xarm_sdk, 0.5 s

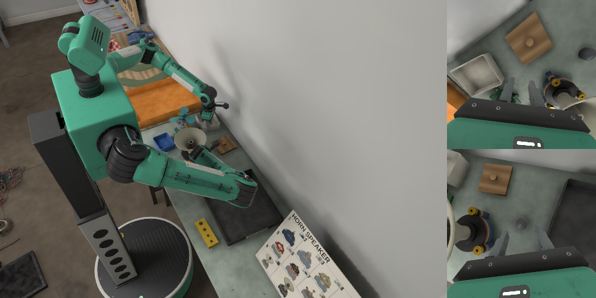R 474 -6 895, 42 26 -87, 45 -89 -5, 57. L 570 220 932, 0 0 -100, -66 -75 0, 31. Base. Camera 32 -954 2183, 31 59 -75, 88 -47 0
right.set_servo_cartesian([474.5, -6.1, 895.1, -176.9, -29.6, 25.1])
right.set_gripper_position(441)
left.set_servo_cartesian([570.4, 220.4, 932.0, 180.0, 0.1, -41.3])
left.set_gripper_position(243)
base.move(0.0, 0.0, 0.0)

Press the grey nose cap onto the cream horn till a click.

right.set_servo_cartesian([480.7, 17.4, 885.2, -179.5, -30.2, 30.8])
left.set_servo_cartesian([570.4, 220.6, 932.0, 180.0, 0.1, -41.3])
base.move(0.2, 0.1, 0.0)
